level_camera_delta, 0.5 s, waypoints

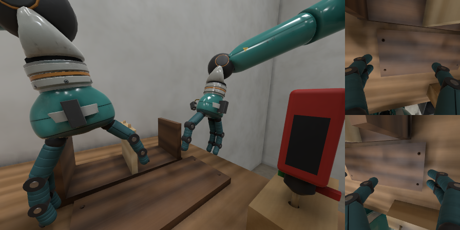R 78 132 304, -26 95 -18, 78 32 54, 100, tips 0 -59 145, 12 58 147, -12 58 147. L -113 130 176, 18 98 13, 80 -22 56, 121, tips 0 70 146, 12 -68 147, -12 -69 147. Base. Camera 215, 0 14 99, 100 0 0

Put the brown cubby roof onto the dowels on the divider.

R496545495499500500501t500500499i500500500m500500500 L506550500501501500499t500500500i500500500m500500500 B500500500
